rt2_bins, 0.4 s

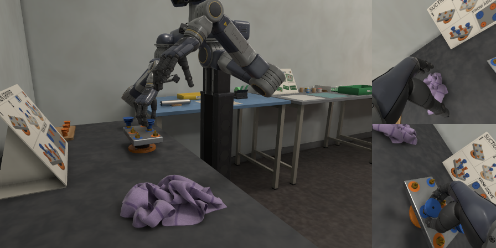R 369 165 967, 1 5 -100, 87 49 3, 36, tips 13 21 124, 25 74 126, 5 70 125, -10 43 56, -22 42 51. L 401 432 1141, 0 0 -100, -100 0 0, 96, tips 15 12 123, 21 -106 124, 4 -106 125, -13 -107 122, -28 -104 102. Base. Camera 783 1092 1213, -52 -82 -25, -84 54 0

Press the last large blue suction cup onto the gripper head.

0 143 113 155 127 127 127 93 128 123 128 128 132 128 129 135 128 128 128 133 128 127 131 128 128 128 128 128 128 0 128 128 128 128 128 128 128 128 128 128 128 128 128 128 128 128 128 128
